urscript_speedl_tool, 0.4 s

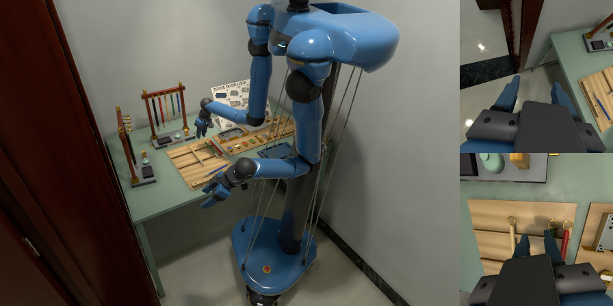R -188 960 1425, -23 97 2, 73 15 67, 30. L -100 788 737, -66 75 9, 0 -11 99, 62. Base. Camera 1851, -1 61 79, 100 1 0

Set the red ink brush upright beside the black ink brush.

speedl(in_tool([-0.059, 0.125, -0.024, -0.36, -0.32, 0.45]), a=5) # right
rq_move(175) # right
speedl(in_tool([0.000, 0.000, 0.000, 0.00, 0.00, 0.00]), a=5) # left
rq_move(89) # left
set_base([0.000, 0.000, 0.000])
